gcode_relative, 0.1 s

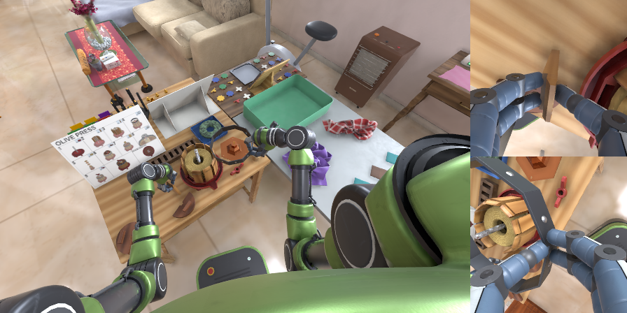R 488 -203 1102, 30 23 -92, -60 -71 -37, 0, tips 0 -7 145, 12 7 146, -12 7 146. L 532 177 889, -3 2 -100, 71 -71 -4, 8, tips 0 12 144, 12 -13 146, -12 -13 146. Base. Camera 99 -19 1757, 49 -14 -86, -28 -96 0

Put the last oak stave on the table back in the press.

T2 G91 G1 X0.5 Y-1.3 Z10.1 A0.0 B0.0 C-0.3 S0.0
